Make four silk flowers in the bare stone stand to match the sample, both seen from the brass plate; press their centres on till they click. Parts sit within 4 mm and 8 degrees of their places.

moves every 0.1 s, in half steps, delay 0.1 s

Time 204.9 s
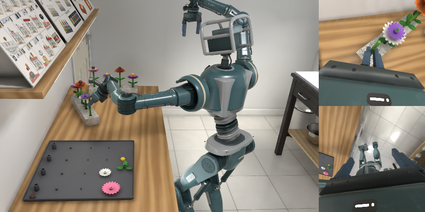C527 R551611708500600499575500566110e619583692 L407699638438574525538500593013e469654554

hold
L502496499
L515488494
L529480486500498500500
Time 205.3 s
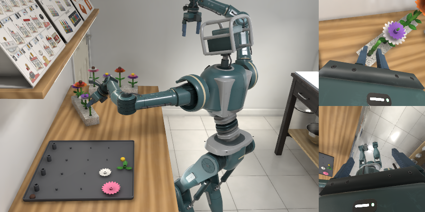C527 R551611708500600499575500566110e619583692 L407699638438574525538500593026e469654554

L537480474499492498500
L539490464498484496500
L540502451498474496500
L538510441498468496500
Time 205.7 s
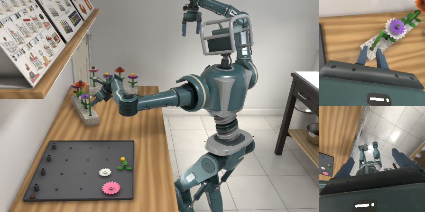C527 R551611708500600499575500566110e619583692 L415695633438575521532500595026e471653549

L537514434500466494500
L536518435500464494500
L534518436500464494500
L533518434500464494500
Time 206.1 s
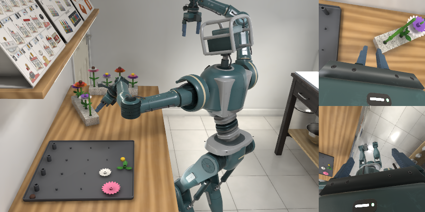C527 R551611708500600499575500566110e619583692 L423698619437577505508499600026e474653543

L533518434500464494500
L533518434500464494500
L533518434500464494500
L533518434500464496500
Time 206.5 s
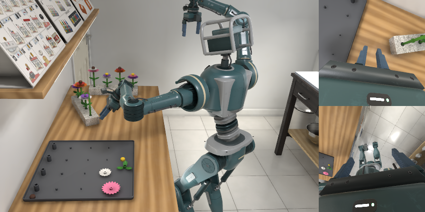C527 R551611708500600499575500566110e619583692 L430702605441580489481500598026e478653537

L532518432502464495500
L531518435502464495500
L531518435502464495500e525502472
Re499500498 L533518434502464495500e529504470
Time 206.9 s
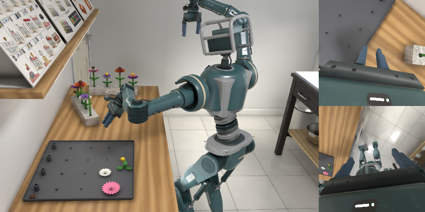C527 R551611708500600499575500566110e619583692 L436706591449582475456499590026e483652531

L532516432502464495500
L534514436502466495497
L536516435502464495500
L536514435505464496500
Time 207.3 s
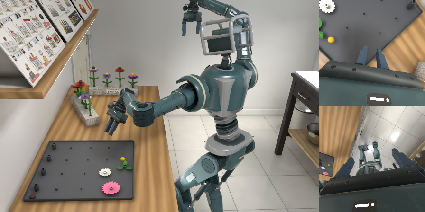C527 R551611708500600499575500566110e619583692 L443709576460585465434500575023e489652525

L536512435505464496500
L538510436505464496500e543502469
L539508438503464497500e546504470
L540506440504464498500e548502471
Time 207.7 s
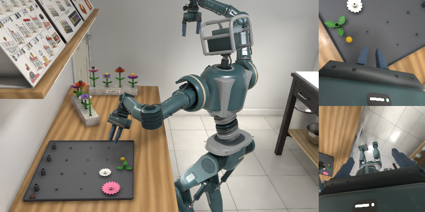C527 R551611708500600499575500566110e619583692 L451712562473587458416500554023e498652518

L542504439504464498500
L545502442506466498500
L546498444506466498500
L543496447504466498500
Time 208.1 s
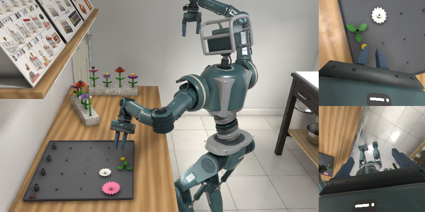C527 R551611708500600499575500566110e619582692 L460713549486589456405500530023e510651512

L536496457504472498500
L527496471502482499500e533482490
L513496486502492499500e514484498
Le503494501
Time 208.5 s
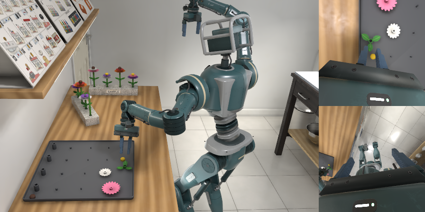C527 R551611708500600499575500566110e619582692 L468712540495590457401500511023e520649509

hold
hold
L499514487
L498528475
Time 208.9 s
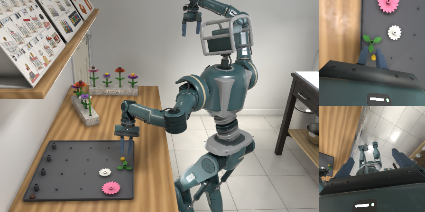C527 R551610708500600499575500566110e619583692 L468712540496590457400500510023e521649508

L499538466
L498542464
L498538475
L500528489498500501500
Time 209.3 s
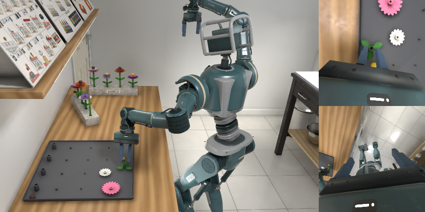C527 R551611708500600499575500566110e619583692 L468719533496590457400500510023e523648508

L499516498
hold
hold
L502498499500500500477
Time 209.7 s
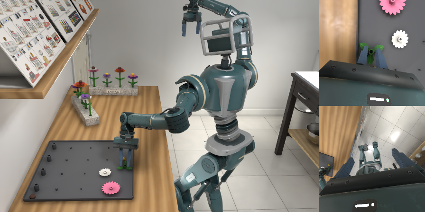C527 R551611708500600499575500566110e619583692 L468723532496590456400500510023e522648508

hold
L500500500
hold
L500498500
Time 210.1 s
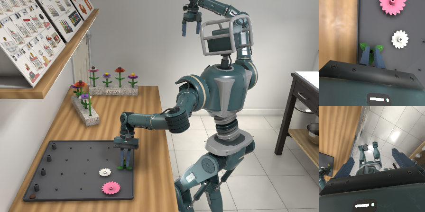C527 R551611708500600499575500566110e619583692 L468723532496590456400500510014e522648508

L500482500
L498468501
L490468513500502500500
L479476528500508500500e476506506
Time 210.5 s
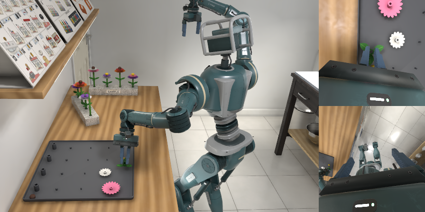C527 R551611708500600499575500566110e619583692 L467719532496590456400500510014e523647508

L462480553500516500500e453516511
L447480575500522500500
L439482587500524500500
L436486590500526500500
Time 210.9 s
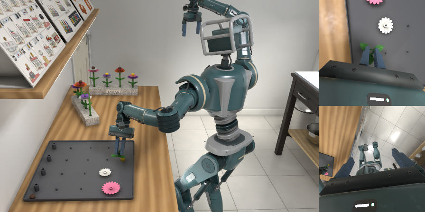C527 R551611708500600499575500566110e619583692 L458714545490590457403500522014e514649511

L435488593500528500500
L436486590500526500500
L436486590500526500500
L437486594500528500500
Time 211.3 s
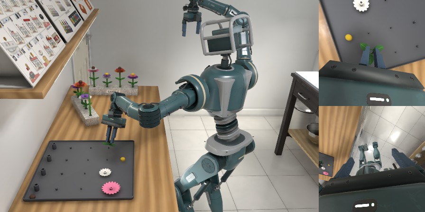C527 R551611708500600499575500566110e619583692 L445711564483590460409501541014e495651521

L438484595501528502500
L440480595501528502500
L446476592501528502500
L449472595500528500500
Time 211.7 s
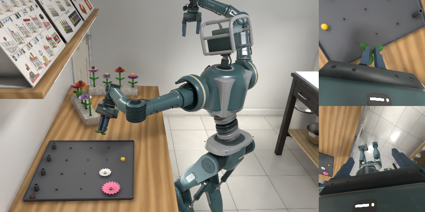C527 R551611708500600499575500566110e619583692 L432707585475590464419501559014e480653534

Re501500502 L459462598500526500500e456496571
L469452596501526502500
L478440592501528502500
L483438589500528500500
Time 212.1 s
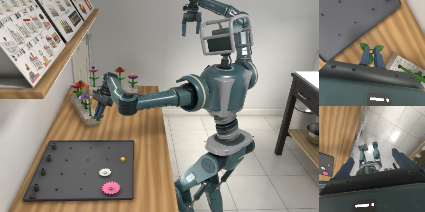C527 R551611708500600499575500566110e619583692 L424698605468590470433500574014e470653550

L485434589500526500500
L486430586500526500500
L487430583501526502500
L488430581501526502500
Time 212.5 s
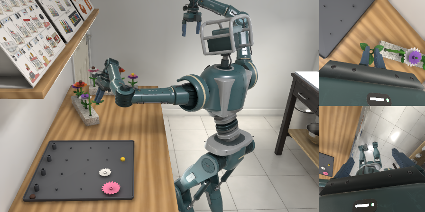C527 R551611708500600499575500566110e619583692 L421684624463590477449501586014e465649564

L491446562500520500500e494470552
L493460544500514500500
L497480523
hold
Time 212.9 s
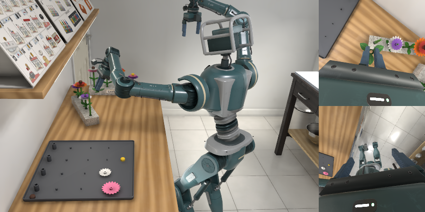C527 R551611708500600499575500566110e619582692 L419673637460590482460501592014e464644576

L500500500
hold
L497500499500502500500
L485500500
L470500500
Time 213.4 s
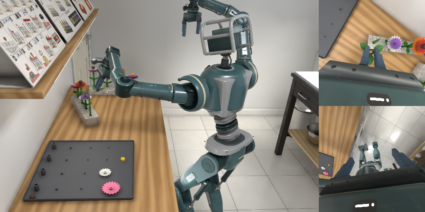C527 R551611708500600499575500566110e619582692 L419673637460590482461501592014e464643577

L457500501
L451502501501498502500
L457504501
L470508500
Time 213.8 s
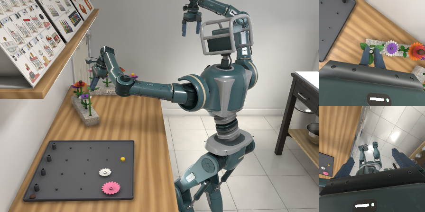C527 R551611708500600499575500566110e619582692 L411673637460590482461500592014e463643580

L485512500500500500500
L494514500
L498516501
L500520500
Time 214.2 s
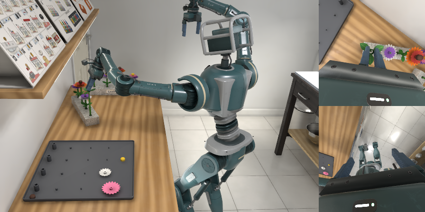C527 R551611708500600499575500566110e619582692 L407675637460590482460500592014e463644582

L502528499
L500536500
L500536500
L500530500
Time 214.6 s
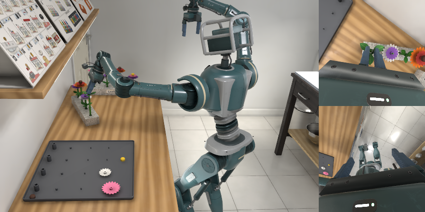C527 R551611708500600499575500566110e619582692 L407681637460590482460500592014e463646581

L500516500
L500506500
hold
hold
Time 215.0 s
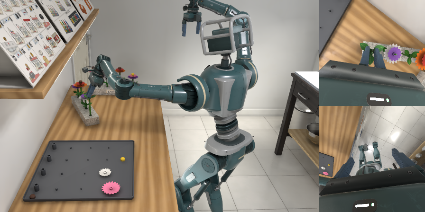C527 R551611708500600499575500566110e619582692 L407685637460590482460500592014e463648580

L500518500
L500536500
L500546500
L500548500
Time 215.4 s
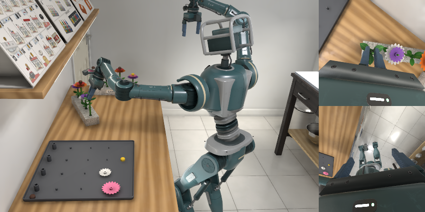C527 R551611708500600499575500566110e619582692 L407690637460590482460500592014e463649580

L500546500
L500538500
L502522499
hold
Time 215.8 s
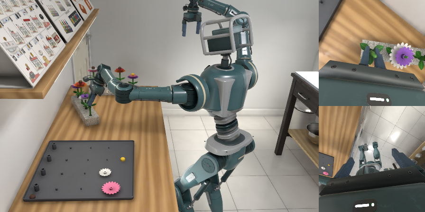C527 R551611708500600499575500566110e619582692 L407699637460590482460500592014e463653579

hold
hold
L498500501500500500510
L498500501500500500509
L500500500
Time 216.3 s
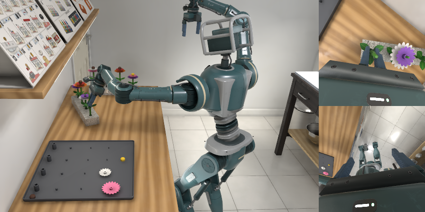C527 R551611708500600499575500566110e619582692 L407699637460590482460500592017e463653579

hold
L503498501
L513486505
L527472513500502500500
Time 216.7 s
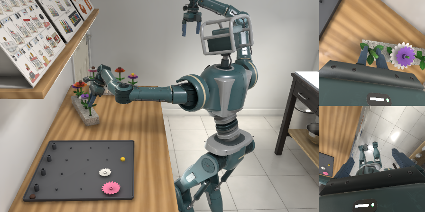C527 R551611708500600499575500566110e619582692 L407699637460590482460500592023e463653579

L539466516500508500500
L549468518500516500500
L556478520500524500500
L563484521500532500500
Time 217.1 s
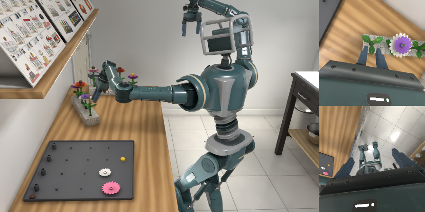C527 R551611708500600499575500566110e619582692 L415693640459590485466500594023e463651578

L564488518499536498500
L562490517499536498500
L555494512500536500500e504494474
L549498503500536500500e506496467
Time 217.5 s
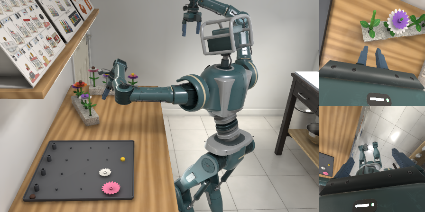C527 R551611708500600499575500566110e619582692 L428690644456590496491500600023e464651572

L541500494499536498500e508500458
L535504485499536498500e510504452
L529506477501536497500e515504444
L526506469502536499500e520502439
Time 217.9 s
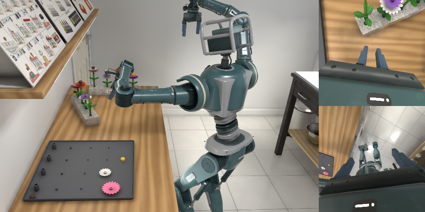C527 R551611708500600499575500566110e619582692 L438690643457590507518500598023e465650564

L522506465500536500500
L519508462500536500500
L515510459499536498500
L514512455499536498500
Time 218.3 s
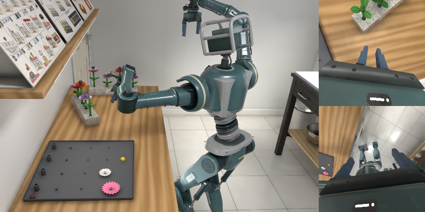C527 R551611708500600499575500566110e619583692 L443691636460590519544500590023e470651550

L512512451500536500500
L511512448500538500500
L510512446500536500500
L507514445500536500500
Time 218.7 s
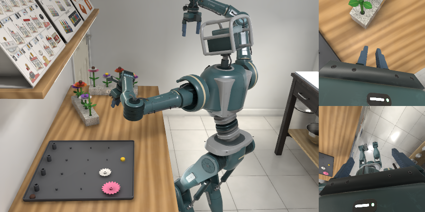C527 R551611708500600499575500566110e619583692 L445694626467590529566500575023e479652536

L506514443499536498500
L506514441499538498500
L505516439500538500500
L505516439500538500500
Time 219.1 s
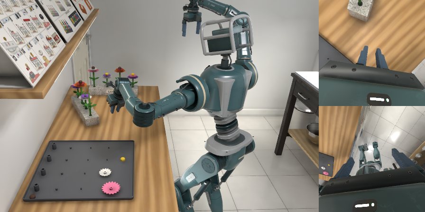C527 R551611708500600499575500566110e619583692 L447697613477590537584499554023e490652524

L504516438500536500500
L505514439500536500500e540506472
L507514439500536500500e536508478
L507514440498538501500e532508484
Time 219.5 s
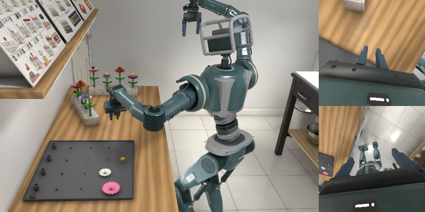C527 R551611708500600499575500566110e619583692 L447700600487590542595499530023e500652517

L509516440498538501500e527508487
L509516440500536500500
L509514438500536500500
L509514440500536500500
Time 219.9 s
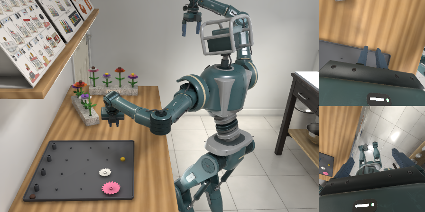C527 R551611708500600499575500566110e619583692 L449703587499590544600500503023e507654513

L512516441500538500500
L513516438498538501500
L514514440497536499500
L514514440499536498503e509506496
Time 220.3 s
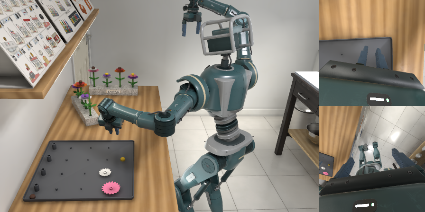C527 R551611708500600499575500566110e619583692 L451706574511590543597500476023e511654512

L514514440500536500500e507506497
Re497500499 L516514439500536500500e506504498
L517516438500538500500e504500498
Re500498500 L518516440498538501500e504500498
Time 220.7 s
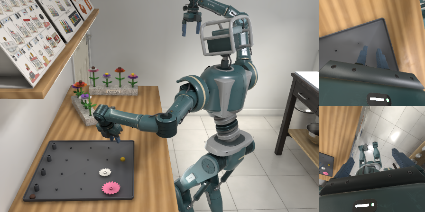C527 R551611708500600499575500566110e619583692 L454709561522590539587500451026e512655511

L519514442498536501500e504498498
L518512445500534500500e504496498
L515512454499528498500e502498499
L511508469500520500500e502500499
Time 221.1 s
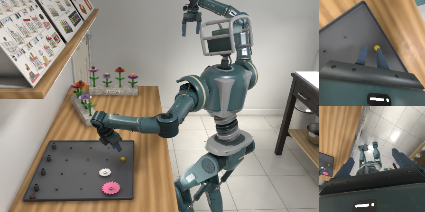C527 R551611708500600499575500566110e619583692 L458712549531590532571500429026e514655511

L506504484e500500500
Le500500500
hold
hold
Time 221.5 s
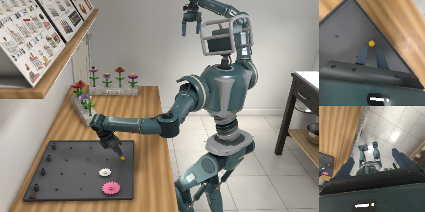C527 R551610708500600499575500566110e619583692 L460713544534590529564501423026e514655510

L510510509
L519520518
L521528519
L520530517
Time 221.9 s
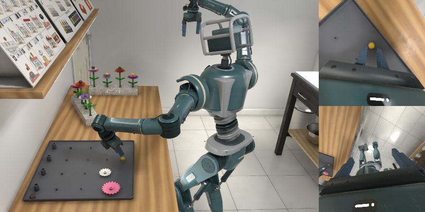C527 R551611708500600499575500566110e619583692 L462716546534590529564500423026e515655510

L514530512
L506526504
L501524502
L500520500
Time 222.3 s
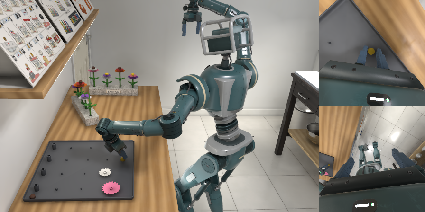C527 R551611708500600499575500566110e619583692 L465722549534590529564500423026e516655510

L500512500498500501500
hold
hold
hold
